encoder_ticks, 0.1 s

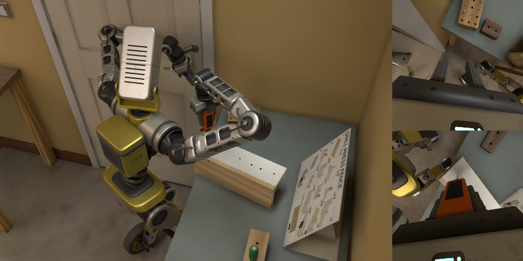R joints 144 46 -102 133 -45 87 6, 239 -139 277, 1 0 -100, 97 -25 1, 42. L joints 118 54 -100 123 -79 68 25, 405 126 226, 30 -31 -91, -71 -71 1, 36. Torso joints 379. Base. Camera -538 -1006 1445, 44 53 -73, 73 -68 -5
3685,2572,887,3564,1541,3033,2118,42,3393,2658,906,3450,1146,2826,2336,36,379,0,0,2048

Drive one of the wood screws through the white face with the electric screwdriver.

3675,2577,874,3580,1526,3014,2131,32,3393,2655,906,3447,1148,2827,2335,36,378,0,0,2048
